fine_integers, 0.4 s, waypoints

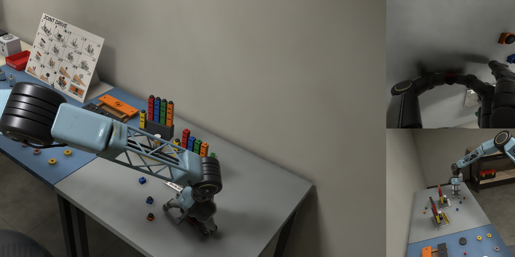R 758 -333 13, 4 29 -96, -49 84 23, 13, tips 0 -20 156, 30 94 176, 0 16 159, -30 94 176. Base. Camera 399 -1164 1022, 30 76 -58, 94 -32 7
75828,-33329,1262,-7568,29045,4093,1315,0,-2034,15591,3034,9442,17581,0,1611,15938,-3034,9391,17605,0,0,0

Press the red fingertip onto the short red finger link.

75862,-33259,1049,-7563,29043,4053,38,0,-680,14850,3034,9450,17574,0,-611,14653,-3034,9399,17597,7,-3,2
